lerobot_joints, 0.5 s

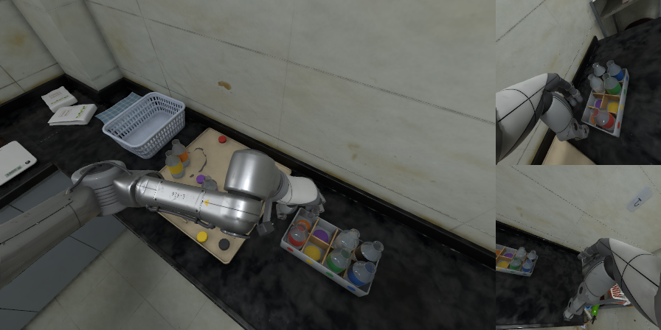R joints 81 56 -44 100 -113 96 -126, 632 -152 1206, 0 0 -100, 100 0 0, 104, tips 9 -10 133, 25 112 135, 7 113 135, -11 113 131. L joints 41 47 -40 113 41 -74 34, 676 199 954, 4 3 -100, -92 40 -3, 52, tips 13 -17 134, 26 -84 135, 7 -85 135, -11 -44 71. Torso joints 745. Base. Camera 451 71 1470, 33 50 -80, 81 -58 -3
{"right_j1.pos": 81.4, "right_j2.pos": 56.4, "right_j3.pos": -43.8, "right_j4.pos": 100.3, "right_j5.pos": -113.0, "right_j6.pos": 96.4, "right_j7.pos": -125.8, "right_grip.pos": 100, "right_thumb_x.pos": 8.8, "right_thumb_y.pos": -9.9, "right_thumb_z.pos": 133.1, "right_index_x.pos": 24.9, "right_index_y.pos": 112.2, "right_index_z.pos": 134.9, "right_middle_x.pos": 6.5, "right_middle_y.pos": 112.7, "right_middle_z.pos": 135.3, "right_ring_x.pos": -11.4, "right_ring_y.pos": 113.1, "right_ring_z.pos": 131.3, "left_j1.pos": 41.0, "left_j2.pos": 46.6, "left_j3.pos": -39.7, "left_j4.pos": 112.6, "left_j5.pos": 41.0, "left_j6.pos": -74.5, "left_j7.pos": 34.0, "left_grip.pos": 50, "left_thumb_x.pos": 13.1, "left_thumb_y.pos": -17.0, "left_thumb_z.pos": 133.9, "left_index_x.pos": 25.9, "left_index_y.pos": -84.5, "left_index_z.pos": 135.0, "left_middle_x.pos": 7.3, "left_middle_y.pos": -85.2, "left_middle_z.pos": 135.1, "left_ring_x.pos": -10.6, "left_ring_y.pos": -43.5, "left_ring_z.pos": 71.1, "t1.pos": 745.2, "forward.pos": 0.0, "left.pos": 0.0, "turn_left.pos": 0.0}

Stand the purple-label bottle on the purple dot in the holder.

{"right_j1.pos": 81.4, "right_j2.pos": 56.4, "right_j3.pos": -43.8, "right_j4.pos": 100.2, "right_j5.pos": -113.0, "right_j6.pos": 96.4, "right_j7.pos": -125.9, "right_grip.pos": 100, "right_thumb_x.pos": 8.8, "right_thumb_y.pos": -9.9, "right_thumb_z.pos": 133.1, "right_index_x.pos": 24.9, "right_index_y.pos": 112.2, "right_index_z.pos": 134.9, "right_middle_x.pos": 6.5, "right_middle_y.pos": 112.7, "right_middle_z.pos": 135.4, "right_ring_x.pos": -11.4, "right_ring_y.pos": 113.0, "right_ring_z.pos": 131.4, "left_j1.pos": 32.8, "left_j2.pos": 59.9, "left_j3.pos": -29.6, "left_j4.pos": 120.7, "left_j5.pos": 49.3, "left_j6.pos": -74.8, "left_j7.pos": 35.6, "left_grip.pos": 50, "left_thumb_x.pos": 13.3, "left_thumb_y.pos": -16.3, "left_thumb_z.pos": 133.9, "left_index_x.pos": 25.9, "left_index_y.pos": -84.5, "left_index_z.pos": 135.0, "left_middle_x.pos": 7.2, "left_middle_y.pos": -86.0, "left_middle_z.pos": 135.0, "left_ring_x.pos": -10.6, "left_ring_y.pos": -43.0, "left_ring_z.pos": 70.3, "t1.pos": 745.1, "forward.pos": -0.1, "left.pos": 0.0, "turn_left.pos": 0.0}
